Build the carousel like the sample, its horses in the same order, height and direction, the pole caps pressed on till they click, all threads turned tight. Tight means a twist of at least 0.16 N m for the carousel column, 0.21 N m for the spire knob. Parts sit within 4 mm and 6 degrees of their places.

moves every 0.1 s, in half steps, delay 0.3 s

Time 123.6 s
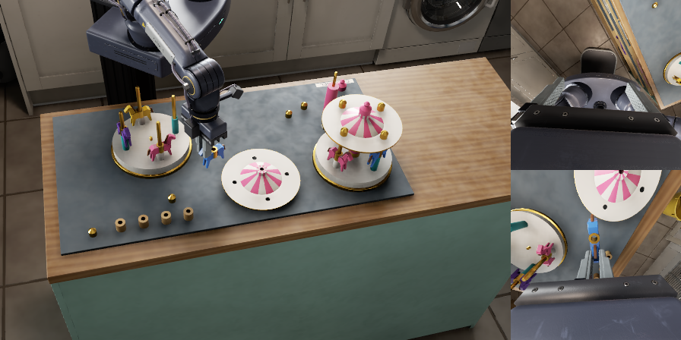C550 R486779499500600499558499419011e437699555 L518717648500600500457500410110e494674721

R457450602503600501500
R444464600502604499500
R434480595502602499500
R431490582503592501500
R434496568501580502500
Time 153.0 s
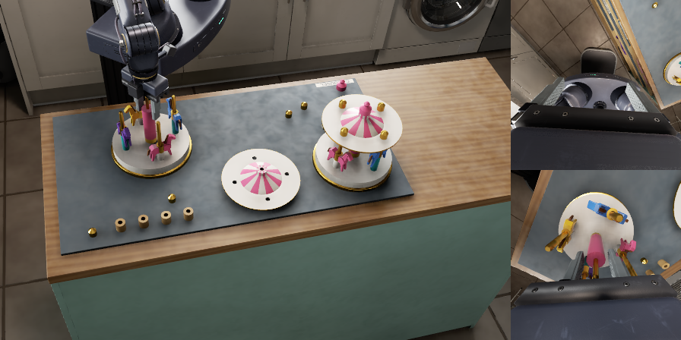C550 R448785532500600500588500452042e424677589 L518717648500600500457500410110e494674721

R498498501499464498460
R498498501500488500460
R499500503500500500467
R499500503500506500500
R499500503500526500500
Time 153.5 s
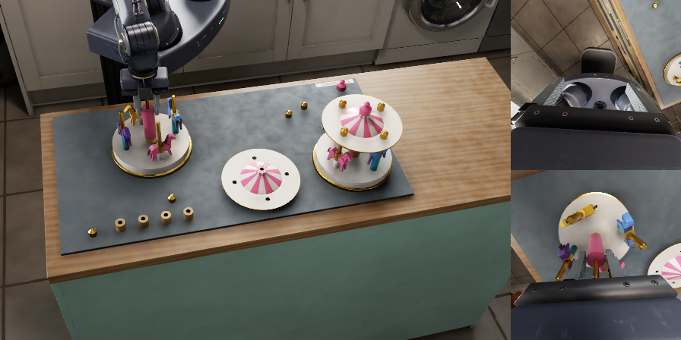C550 R448785533500600500599500514031e424677589 L518717648500600500457500410110e494674721

R499500503500550500500
R499500503500582500500
R499500503500604500500
R499500503500614500500
R499500503500618500500
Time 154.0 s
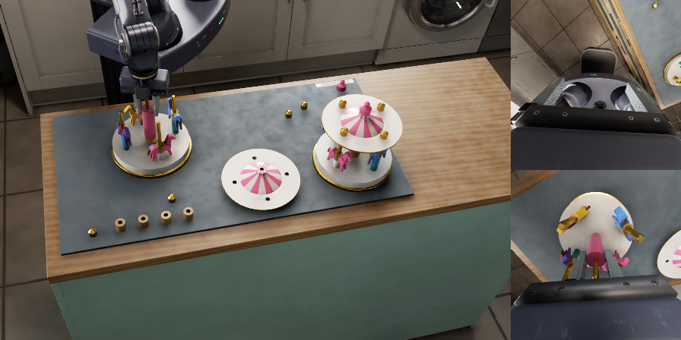C550 R448785533500600500599500486031e424677589 L518717648500600500457500410110e494674721

R498500504500616500500
R498500504500618500500
R498500504501618502500
R498500504501618502500
R498500504500618500500
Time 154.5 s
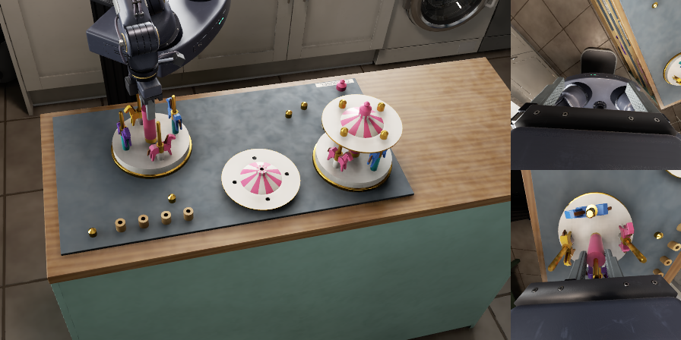C550 R448785533500600500535500406031e424677589 L518717648500600500457500410110e494674721

R498500504500616500500
R498500504500614500500
R498500504500616500500
R498500504502620499500
R498500504502620499500
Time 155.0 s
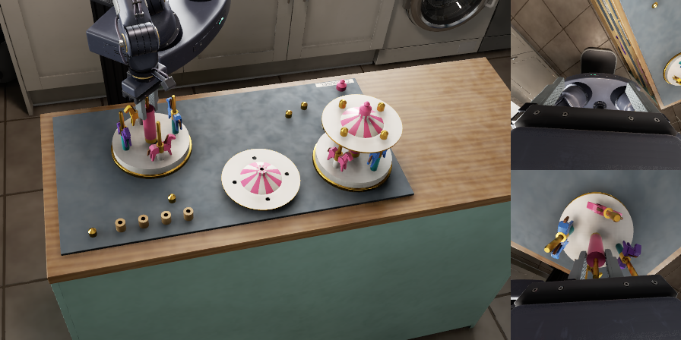C550 R448785532500600500433500426031e424677589 L519717648500600500457500410110e494674721

R499500503500616500500
R499500503500618500500
R499500503500618500500
R499500503500618500500
R499500503500618500500
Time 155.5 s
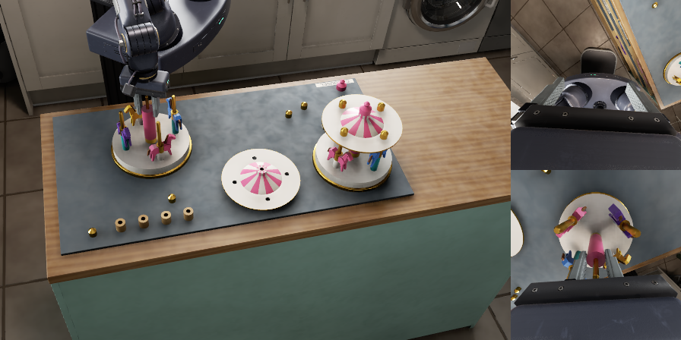C550 R448785532500600500404500527031e424677589 L518717648500600500457500410110e494674721

R499500503500614500500
R499500503500618500500
R499500503500618500500
R499500503500616500500
R499500503500614500500
